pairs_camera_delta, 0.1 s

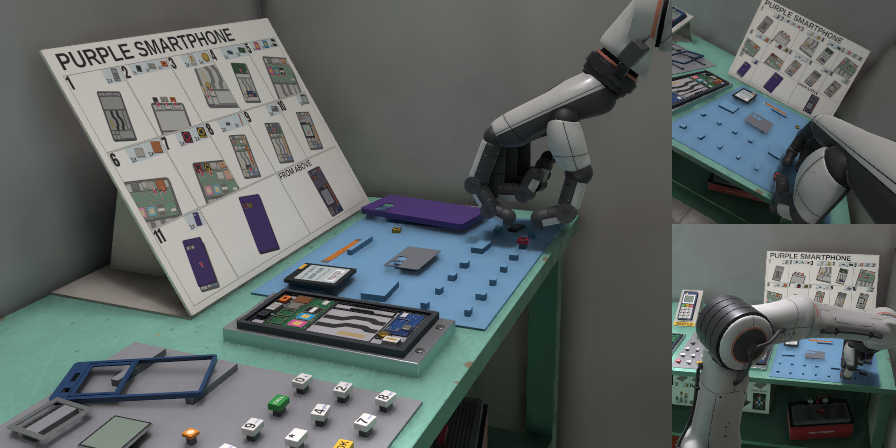R 228 5 978, -5 99 14, -89 -10 44, 5, tips 24 47 155, 25 86 157, 9 62 105, -14 57 94, -30 56 85. Base. Camera 1098, -5 -95 -30

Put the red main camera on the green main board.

position x=-2 y=+11 z=+0 thumb thumb_x=+0 thumb_y=+0 thumb_z=+0 index index_x=-1 index_y=+0 index_z=-1 middle middle_x=+0 middle_y=+0 middle_z=+0 ring ring_x=+0 ring_y=+0 ring_z=+0 little little_x=+0 little_y=+0 little_z=+0
